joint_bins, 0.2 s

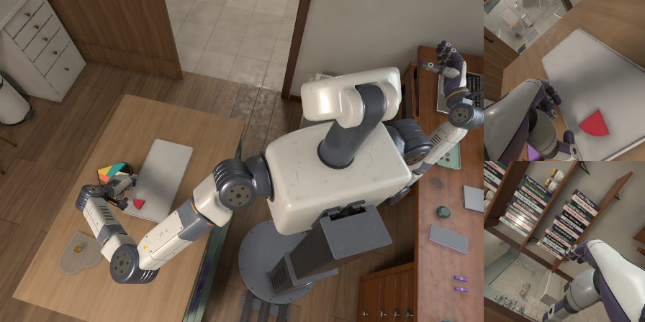R joints -5 15 75 137 77 -67 65, 347 -491 468, 87 48 9, 48 -88 3, 96, tips 15 -12 123, 21 106 124, 4 106 125, -13 107 122, -28 104 102. L joints -36 57 27 78 105 -60 -75, 316 587 39, -2 -4 -100, -83 56 0, 30, tips 15 -15 107, 16 -79 108, 6 -43 74, -10 -40 66, -21 -39 60. Torso joints 853. Base. Camera -196 283 1164, 43 -12 -90, -26 -97 1

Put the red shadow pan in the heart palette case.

128 128 127 128 127 128 128 255 128 128 128 128 128 128 128 128 128 128 128 128 128 128 128 111 115 141 143 122 133 122 80 128 128 128 128 128 128 128 128 128 128 128 128 128 128 128 128 128 128 128
